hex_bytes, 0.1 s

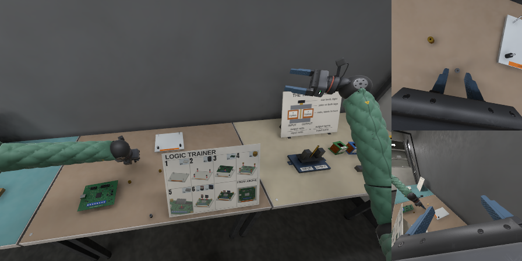R 397 289 632, -87 7 49, 47 -23 85, 110. L -354 724 552, -8 90 43, 98 0 19, 38. Base. Camera 766, 0 67 74, 100 0 0

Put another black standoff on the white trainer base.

800800800800800800000803805828800800800A7B800800800
